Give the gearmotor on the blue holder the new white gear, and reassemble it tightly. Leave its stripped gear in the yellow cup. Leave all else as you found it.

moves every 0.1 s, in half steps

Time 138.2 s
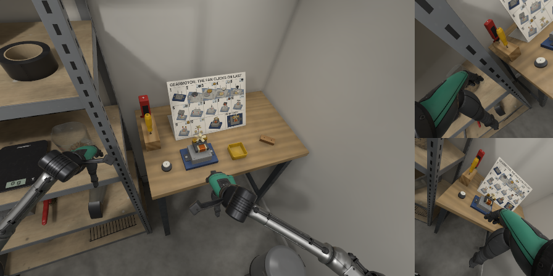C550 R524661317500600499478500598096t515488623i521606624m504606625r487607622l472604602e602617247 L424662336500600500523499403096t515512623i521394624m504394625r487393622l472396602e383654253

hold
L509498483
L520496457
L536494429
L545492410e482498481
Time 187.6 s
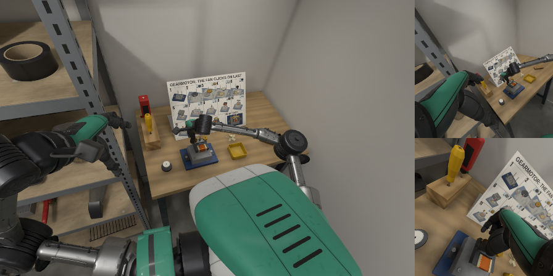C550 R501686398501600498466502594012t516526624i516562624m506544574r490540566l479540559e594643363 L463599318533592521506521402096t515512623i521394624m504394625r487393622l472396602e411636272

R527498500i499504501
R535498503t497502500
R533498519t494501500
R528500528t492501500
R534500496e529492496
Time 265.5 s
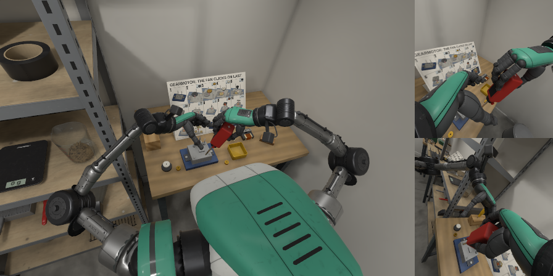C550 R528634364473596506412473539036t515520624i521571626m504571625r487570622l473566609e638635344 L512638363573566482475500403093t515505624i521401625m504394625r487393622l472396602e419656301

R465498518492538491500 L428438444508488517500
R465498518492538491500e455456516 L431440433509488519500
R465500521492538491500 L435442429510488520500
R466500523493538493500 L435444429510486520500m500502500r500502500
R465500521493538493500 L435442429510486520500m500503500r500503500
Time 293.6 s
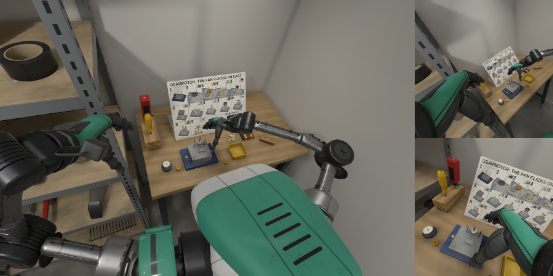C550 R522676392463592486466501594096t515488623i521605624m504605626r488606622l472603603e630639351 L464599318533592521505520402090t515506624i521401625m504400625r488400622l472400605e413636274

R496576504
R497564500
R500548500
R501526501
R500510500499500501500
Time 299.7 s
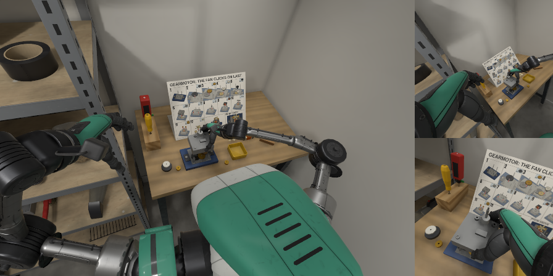C550 R516683390463592486466500594081t516502625i521598626m504598626r487598622l472596607e627642354 L464599318533592521505520402090t515506624i521401625m504400625r488400622l472400605e413636274

hold
hold
R525484504
R552474507
R583476511
R603488512t501557486r501489501
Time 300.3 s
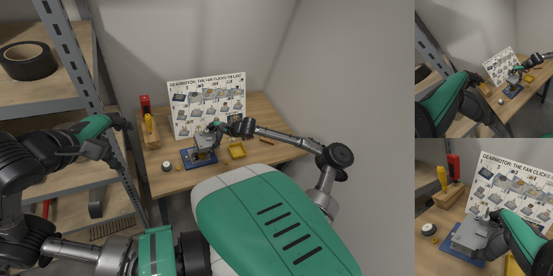C550 R525679391463592486466500594081t516502625i521598626m504598626r487598622l472596607e634643349 L464599318533592521505520402090t515506624i521401625m504400625r488400622l472400605e413636273

R613496514e581514434
R613500514e573512431
R611498515e564516431
R611498515e556516430
R613498514
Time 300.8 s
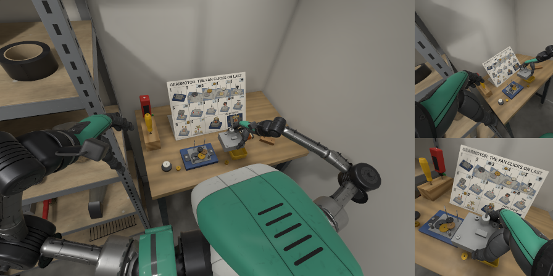C550 R554679395462591486466500594081t515502625i521598626m504598626r487598622l472596607e652647332 L464599318533592521505520402090t515506624i521401625m504400625r488400622l472400605e413636273

R614498515
R613500514
R611498515
R608508515
R600522515
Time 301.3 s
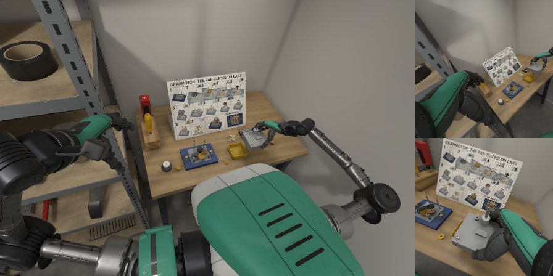C550 R583680398462591486466500594081t515502625i521598626m504598626r487598622l472596607e661650315 L464599318533592521505520402090t515506624i521401625m504400625r488400622l472400605e413636273

R570554509
R537586505
R513596502
R503586503500500500500i500472501
R500562500
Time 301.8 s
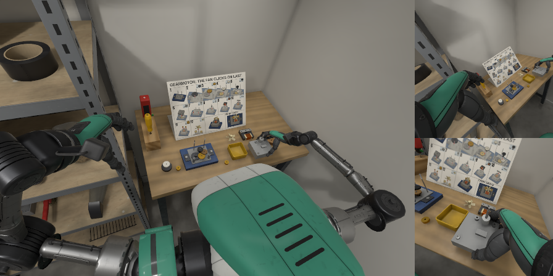C550 R593699400462591485465501594081t515502625i521598626m504598626r487598622l472596607e662651311 L464599318533592521505520402090t515506624i521401625m504400625r488400622l472400605e413636273

R499542499
R499528499
R500524500
R500514500
hold
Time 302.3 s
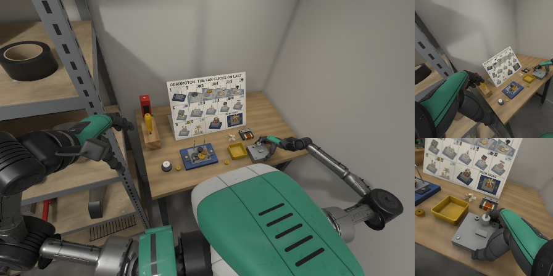C550 R593708400462591485465501594081t515502625i521598626m504598626r488598622l472596607e662652311 L464599318533592521505520402090t515506624i521401625m504400625r488400622l472400605e413636273

hold
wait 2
R500500500t501544494i499479502m500486500r501491501
Rt500515500i500493501m500495500r500497501
Rt500499500i500501500m500501500r500501500
Rt500499500i500501500m500501500r500501500l500501499
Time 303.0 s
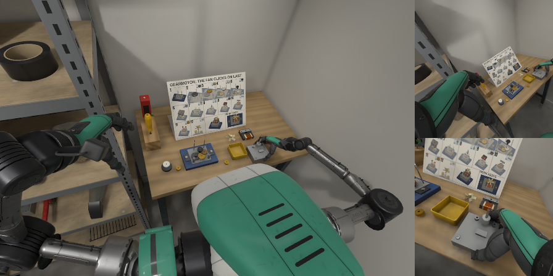C550 R593708400462592486466501594084t515500624i521599625m504599625r487599622l472596607e662652311 L464599318533592521505520402090t515506624i521401625m504400625r488400622l472400605e413636273

Rt500499500i500502500m500502500r500502500l500502499
Rt500499500m500502500r500503500l500503499
Rt500494500i500504499m500506500r500506500l500505498
Rt500489498i500504499r500506500l500505497
Rt500491499i500504499r500503500
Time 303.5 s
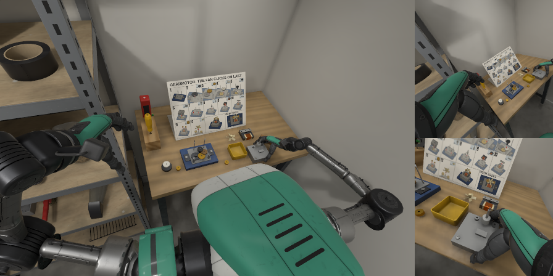C550 R593708400462591486466500594096t515493624i521605624m503605626r487605622l472600605e662652311 L464599318533592521505520402090t515506624i521401625m504400625r488400622l472400605e413636273

Rt500496499m500501500l500503498
hold
hold
Rl499504498
Ri500499500
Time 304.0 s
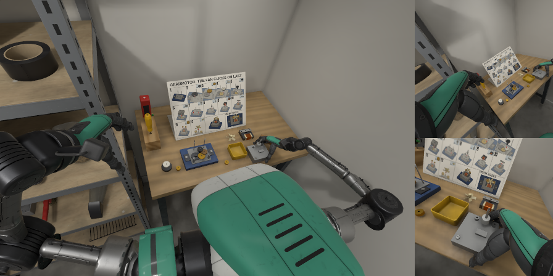C550 R593708400462591486466500594096t515489623i521607624m503606626r487606622l472601604e662652311 L464599318533592521505520402090t515506624i521401625m504400625r488400622l472400605e413636273

hold
hold
R499498499
hold
hold
Ri500499501
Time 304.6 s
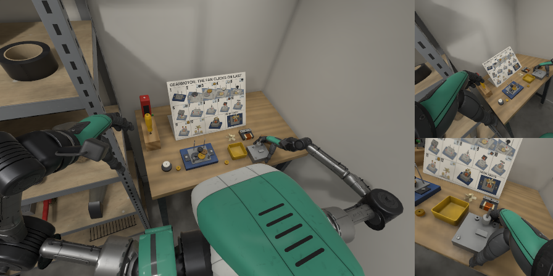C550 R593708400462592486466501594096t515489623i521606624m503606626r487606622l472604603e662652311 L464599318533592521505520402090t515506624i521401625m504400625r488400622l472400605e413636273

hold
hold
R511478503
R520454507
R525440510
